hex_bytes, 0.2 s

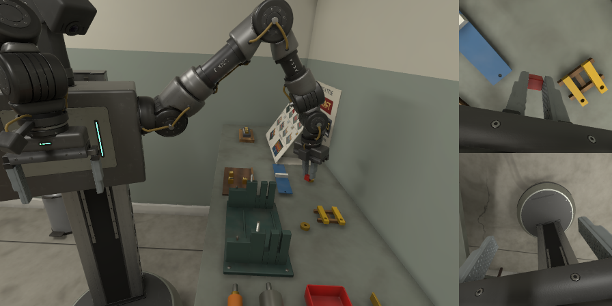R -306 264 387, 0 100 0, -94 0 -35, 110. L 301 402 747, 14 98 10, 58 0 -82, 20. Base. Camera 517, 2 41 91, 100 -4 0

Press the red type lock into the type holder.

8008008008008008000007E770D7F781F7F973EFFD800800800
